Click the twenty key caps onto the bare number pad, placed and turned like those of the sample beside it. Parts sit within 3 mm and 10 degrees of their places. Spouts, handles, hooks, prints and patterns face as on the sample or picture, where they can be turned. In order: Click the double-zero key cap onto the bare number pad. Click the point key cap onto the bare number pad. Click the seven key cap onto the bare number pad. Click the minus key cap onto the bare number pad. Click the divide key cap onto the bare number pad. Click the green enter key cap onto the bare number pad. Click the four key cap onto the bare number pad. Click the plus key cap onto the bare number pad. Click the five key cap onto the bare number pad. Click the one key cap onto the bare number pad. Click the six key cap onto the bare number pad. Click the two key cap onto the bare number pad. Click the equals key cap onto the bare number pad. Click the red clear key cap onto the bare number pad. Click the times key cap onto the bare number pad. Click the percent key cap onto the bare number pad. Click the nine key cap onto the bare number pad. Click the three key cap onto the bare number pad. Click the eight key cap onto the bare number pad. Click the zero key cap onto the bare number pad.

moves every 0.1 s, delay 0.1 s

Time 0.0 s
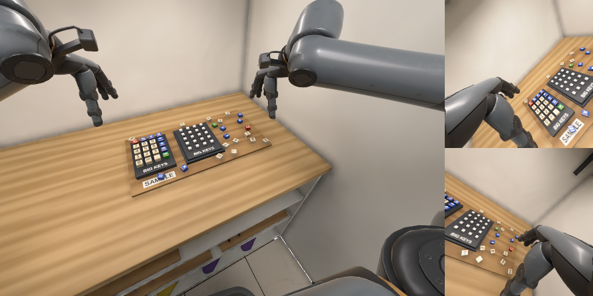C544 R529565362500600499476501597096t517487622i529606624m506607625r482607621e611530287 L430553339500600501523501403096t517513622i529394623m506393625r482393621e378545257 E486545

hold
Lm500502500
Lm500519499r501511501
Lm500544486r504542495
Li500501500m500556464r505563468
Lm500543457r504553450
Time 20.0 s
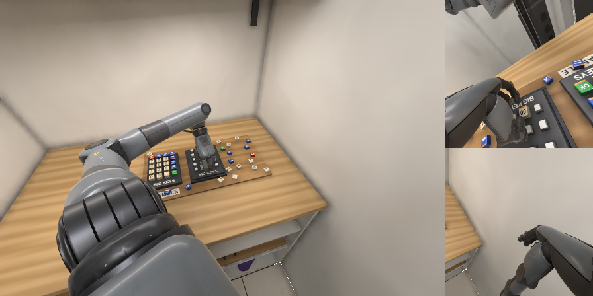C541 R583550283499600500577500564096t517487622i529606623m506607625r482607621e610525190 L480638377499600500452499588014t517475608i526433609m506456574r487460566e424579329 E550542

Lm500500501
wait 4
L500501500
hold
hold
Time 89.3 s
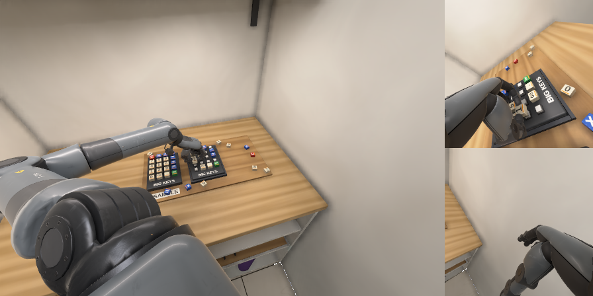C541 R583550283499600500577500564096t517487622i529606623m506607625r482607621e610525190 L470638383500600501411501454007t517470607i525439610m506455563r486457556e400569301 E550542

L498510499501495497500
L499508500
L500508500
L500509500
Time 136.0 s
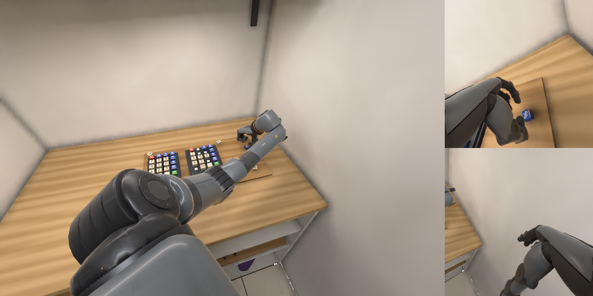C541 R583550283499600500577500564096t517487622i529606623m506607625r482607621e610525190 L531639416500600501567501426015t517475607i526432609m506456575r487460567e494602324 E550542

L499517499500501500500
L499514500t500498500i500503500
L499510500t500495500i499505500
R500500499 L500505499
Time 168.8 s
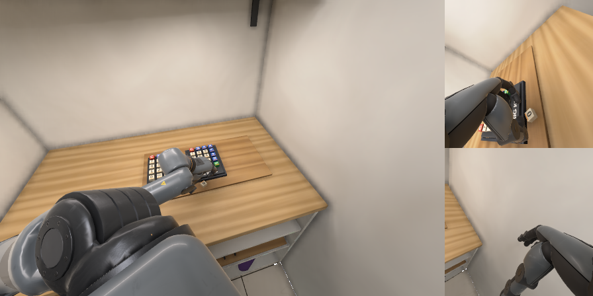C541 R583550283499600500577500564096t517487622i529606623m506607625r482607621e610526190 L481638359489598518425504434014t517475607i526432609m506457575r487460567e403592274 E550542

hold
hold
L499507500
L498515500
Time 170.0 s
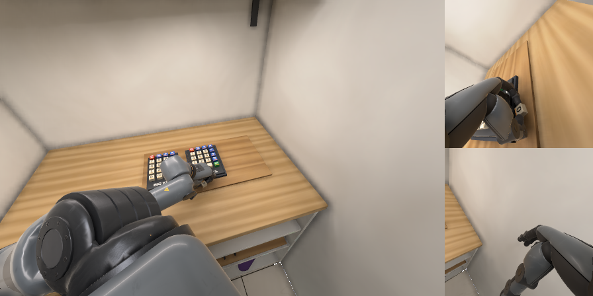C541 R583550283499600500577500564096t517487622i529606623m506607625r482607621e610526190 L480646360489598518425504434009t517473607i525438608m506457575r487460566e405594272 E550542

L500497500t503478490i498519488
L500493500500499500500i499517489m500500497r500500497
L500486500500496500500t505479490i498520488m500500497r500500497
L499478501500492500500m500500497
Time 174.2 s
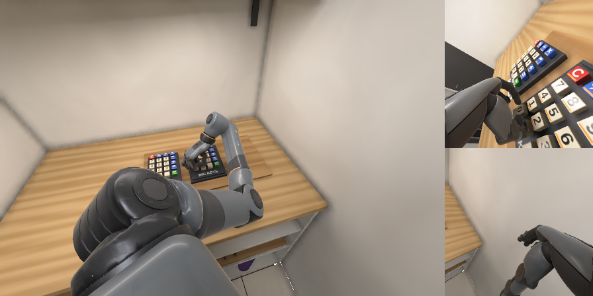C541 R583550283499600500577500564096t517487622i529606623m506607625r482607621e610525190 L471638372505598480589504545011t516473607i526436609m506456565r487458558e513603308 E550542

L500495499500500499500t501491500
L500499500t500496500i499505500
L500502501t500498500
L500505500
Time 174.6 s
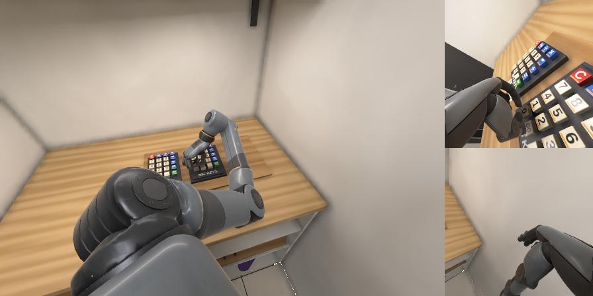C541 R583550283499600500577500564096t517487622i529606623m506607625r482607621e610525190 L471637373506598480589503545001t517467608i525442609m506456574r487459567e513603308 E550542

L500506500t500498500
L500507500t500501500
L500508500t501494497i499507496m500500499r500500498
L500511499t502488494i499512493m500500497r500500497e495506497
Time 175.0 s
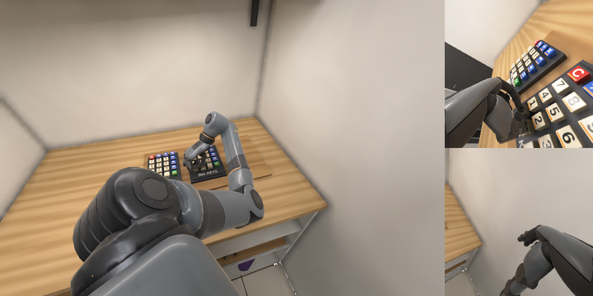C541 R583550283499600500577500564096t517487622i529606623m506607625r482607621e610526190 L471639373506598481589503545000t517466606i525445608m506456574r487459567e513603309 E550542

L500512499t502487494i499512493e493508497
L500511500t502492497i500505498m500500497r500500497
Lt501496500i500503500m500500497r500500497
Lt501497501i500501501m500500497r500500497
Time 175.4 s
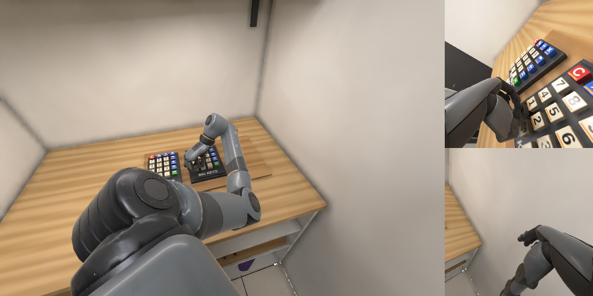C541 R583550283499600500577500564096t517487622i529606623m506607625r482607621e610526191 L470640373505598482589504545000t517461604i524450604m506456571r487459563e511605309 E550542

Lt501499501i500500502m500500497r500500497
L500509500t501500501i500499502m500500497r500500497
L500506500t500501502i500498503m500500497
L500502500t500501502i500497503r500500498
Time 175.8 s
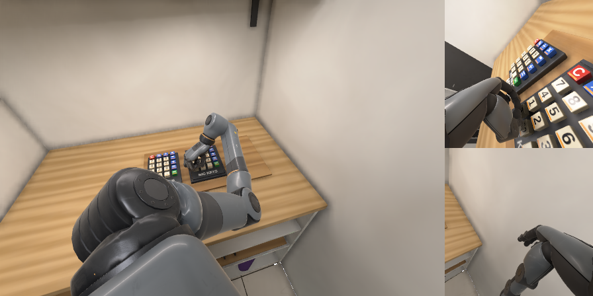C541 R583550283499600500577500564096t517487622i529606623m506607625r482607621e610526191 L470640373506598481589503545000t517461604i524450604m506456567r487459559e511605308 E550542

L500497500t500504503i500494504m500500501r500500501e505495501
L500491500i500493503m500500506r500500505e508492502
L500479500t500510502i501488503r500500507e511488504
L502467499t500513502i502485501m500500506e514483506
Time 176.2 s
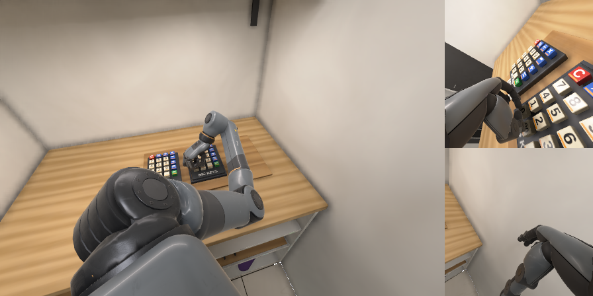C541 R583550283499600500577500564096t517487622i529606623m506607625r482607621e610525190 L471635372506598480589503545000t517466607i525442608m506456571r487460563e514602308 E550542

L505458497t500517501i502482501m500500504r500500504e519477505
L508454495t500516502i502484502e522473503
L512458493e522474500
L514466492e520477496
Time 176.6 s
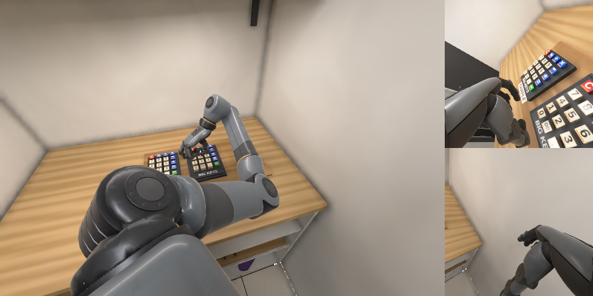C541 R583550283499600500577500564096t517487622i529606623m506607625r482607621e610525190 L474617370507598480589503545029t517485609i527422610m506456575r487460567e523591310 E550542

L516477491t500502500e517482492
L516487490e514487489
L512495492e509493490
L508499495e505497493
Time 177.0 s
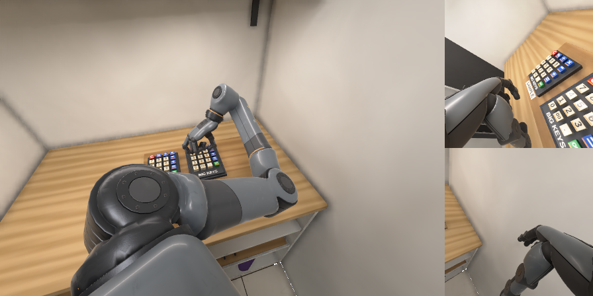C541 R583550283499600500577500564096t517487622i529606623m506607625r482607621e610525190 L480610366506598480589503545031t517486609i527421611m506456575r487460567e529585306 E550542

L504500498500500500500
hold
hold
hold
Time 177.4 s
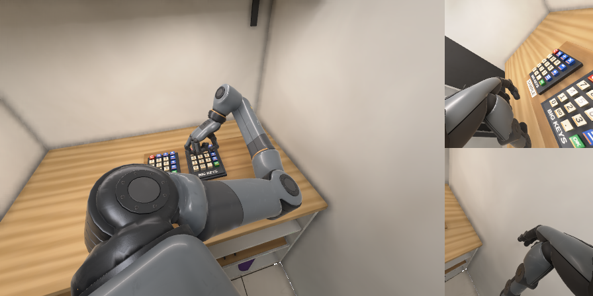C541 R583550283499600500577500564096t517487622i529606623m506607625r482607621e610525190 L481610366506598480589503545031t517486609i527421611m506456575r487460567e529585305 E550542

hold
hold
hold
hold
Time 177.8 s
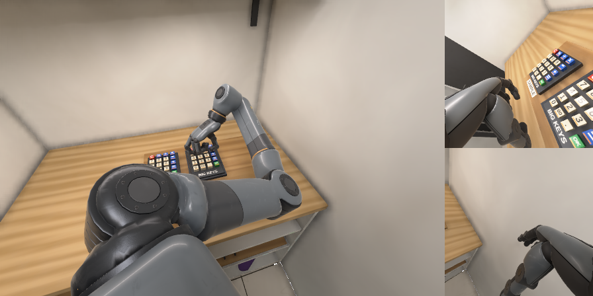C541 R583550283499600500577500564096t517487622i529606623m506607625r482607621e610525190 L481610366506598480589503545031t517486609i527421611m506456575r487460567e529585305 E550542

hold
hold
hold
hold
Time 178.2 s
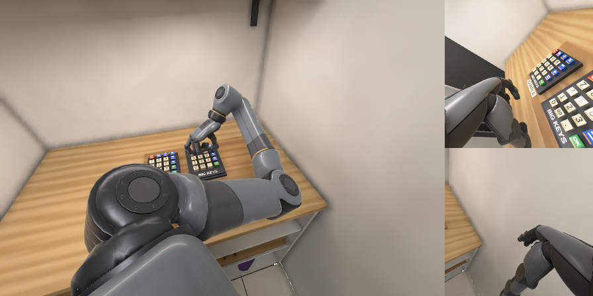C541 R583550283499600500577500564096t517487622i529606623m506607625r482607621e610525190 L481610366506598480589503545031t517486609i527421611m506456575r487460567e529585305 E550542

done
